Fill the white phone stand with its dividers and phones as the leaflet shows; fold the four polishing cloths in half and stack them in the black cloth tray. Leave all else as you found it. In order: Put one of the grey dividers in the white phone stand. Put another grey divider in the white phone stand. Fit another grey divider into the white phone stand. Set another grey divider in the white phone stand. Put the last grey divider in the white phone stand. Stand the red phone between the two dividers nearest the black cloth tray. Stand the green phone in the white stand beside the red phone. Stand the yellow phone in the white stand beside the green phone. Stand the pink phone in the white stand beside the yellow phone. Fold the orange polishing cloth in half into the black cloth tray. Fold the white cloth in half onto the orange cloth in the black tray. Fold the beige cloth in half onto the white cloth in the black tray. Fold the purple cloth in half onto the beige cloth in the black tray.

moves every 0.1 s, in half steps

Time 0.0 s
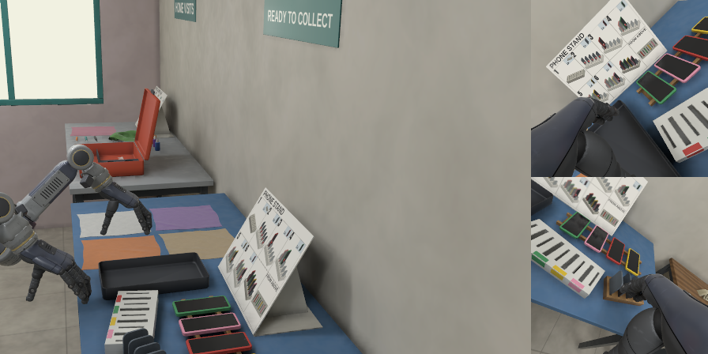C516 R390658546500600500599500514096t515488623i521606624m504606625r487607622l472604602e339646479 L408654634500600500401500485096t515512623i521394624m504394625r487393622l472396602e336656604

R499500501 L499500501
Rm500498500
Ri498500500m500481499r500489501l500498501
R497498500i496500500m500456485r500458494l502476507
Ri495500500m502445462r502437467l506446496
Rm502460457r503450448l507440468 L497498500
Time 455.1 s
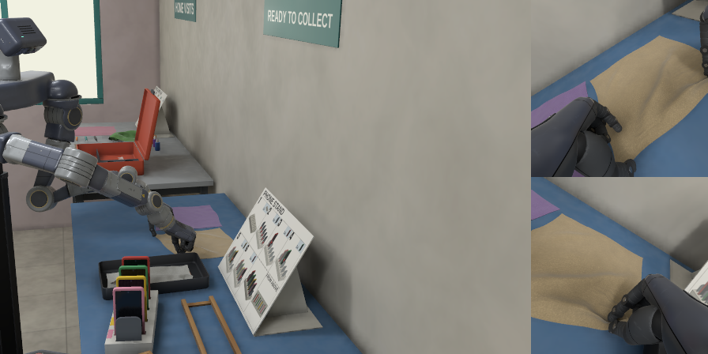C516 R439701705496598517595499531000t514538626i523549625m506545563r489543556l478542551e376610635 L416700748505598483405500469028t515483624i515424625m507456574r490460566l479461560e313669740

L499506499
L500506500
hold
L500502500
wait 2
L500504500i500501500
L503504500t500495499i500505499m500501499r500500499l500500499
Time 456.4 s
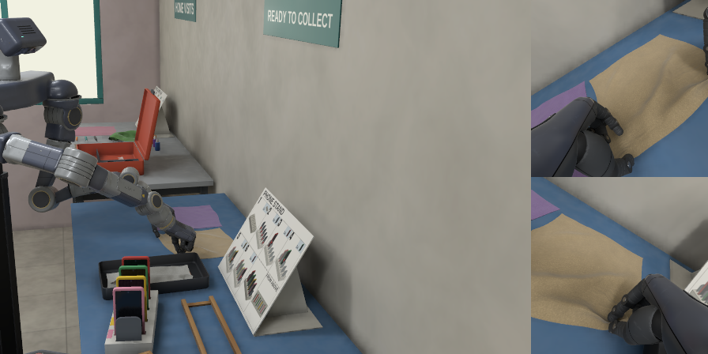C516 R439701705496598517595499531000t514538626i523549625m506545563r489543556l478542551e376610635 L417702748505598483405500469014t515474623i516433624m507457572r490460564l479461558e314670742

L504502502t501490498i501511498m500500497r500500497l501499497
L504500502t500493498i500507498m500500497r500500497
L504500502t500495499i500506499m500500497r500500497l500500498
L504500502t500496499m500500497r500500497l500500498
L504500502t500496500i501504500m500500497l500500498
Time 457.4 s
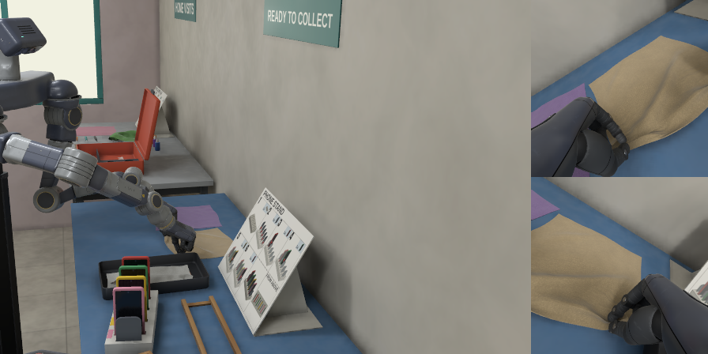C516 R439701705496598517595499531000t514539626i523549625m506545563r489543556l478542551e376610635 L420702749505598483405500469000t516460621i517448622m507456563r490459557l478459551e317671747

Lt500494499i501505499m500499499r500498499
L501500501i501506498
Lt501493498i501507498e503500497
Lt501492497
L500502500
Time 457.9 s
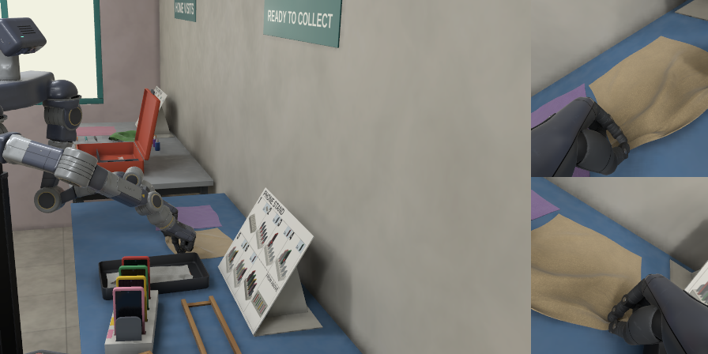C516 R439701705496598517595499531000t514539626i523549625m506545563r489543556l478542551e376610635 L420702749505598483405499469000t516460622i517449623m507455562r490457556l478458551e317672747

Li501507497
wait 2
R500502497 L500500500
R500500497 L501498501
R500496497 L501494501
R500492497 L501490501t499503502i499496502m499501512r500503510l501503509
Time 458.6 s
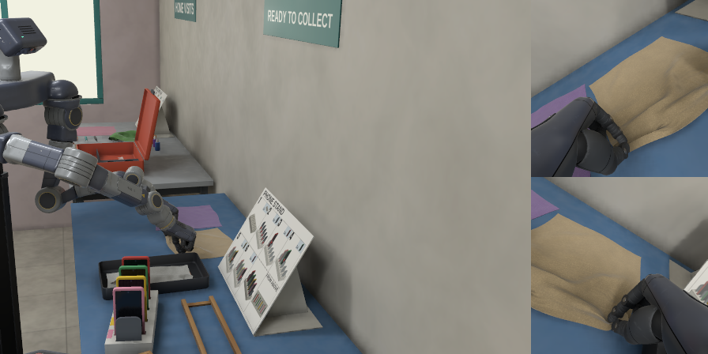C516 R439701705496598517595499531000t511544624i523547625m506545563r489543556l478542551e376610635 L421701749505599483405499469000t516460622i517449623m507455563r490457556l478458551e318672748

R497488500t505514495i497489495 L500488500t499501502i499498502
R496484501t506507498i496494497 L500486500t499500502
R496482498t506503499i496496498m500500501r500500501 L501482501t500497501i500503501
R496480498l501499501 L504480502t500495500i501504500
R496480501m500500502 L503478500t500494499i501505499
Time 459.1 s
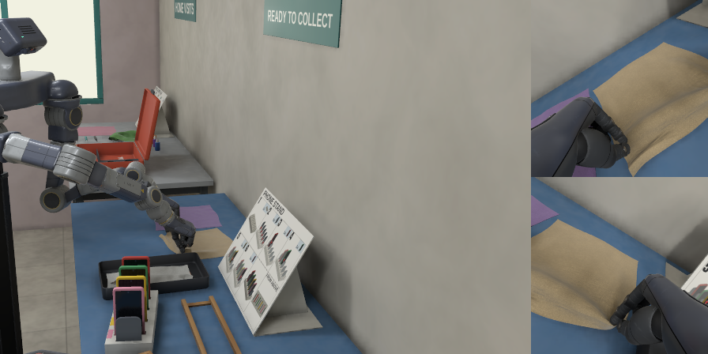C516 R439696705496598517595499531000t505546622i518548624m506545564r490543557l478541551e376608633 L422696750505599484405500469000t515459625i517447626m506456574r490460566l479461560e320673753

R497478500r500500501e501480499 L501478501t500494499i501506498
R496480498l500500501 L501480501t500494499e517504539
R496488498 Lt500495499i500504499
Lt501491496i501508497m500500498r500499499l500499498
Lt501489496i502512496m500500497r500500497l500500497
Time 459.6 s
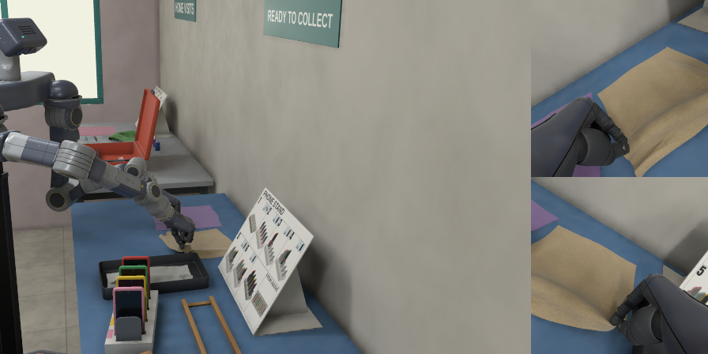C516 R438693704496598517595499531000t505546622i518547624m506545565r490542558l478541553e376604632 L422693750505598483405499469000t514458625i516448626m506456573r490460565l479461559e323674760

Lm500500497r500500497l501500497
Lt501495498i501505498m500500497r500500497l501499497
Lt501496498i501503499m500500497r500500497l501500498
Lr500499498l500499499
Lt501495498i501505498
hold
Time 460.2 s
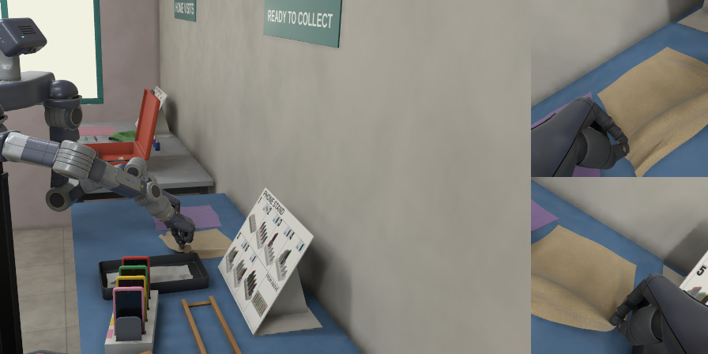C516 R438693704496598517595499531000t505546622i518547624m506545565r490542558l478541553e376605632 L422693750505598483405499469000t515459624i517448626m506456569r490459561l479460555e323674760

L496500498t500499499i500501499
L494504497499500501500t500510500i499490501m500500502r500500502l500500502
L492506494499498501500t500522500i498478501m500500505l500502503
L492508494501496501500t500523500i498477500m500500502r500500502
L492508494500494500500t500515500m500500502r500500502l500501502
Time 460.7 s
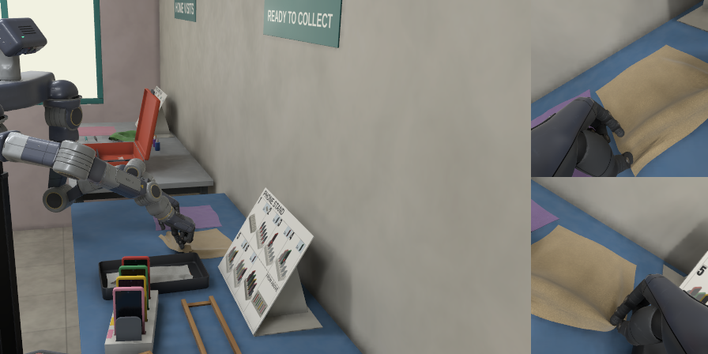C516 R438693704496598517595499531000t505546622i518547624m506545565r490542558l478541553e376605632 L421695749504599483405498468020t515477624i515429626m506456572r490459563l479461558e322673756

L493508493500494500500m500500502r500500502
L493508493500492500500m500500502r500500502l500499501
L492508494500492500500
L492508494500492500500i500501500r500501501
L493508495501492499500t501499500
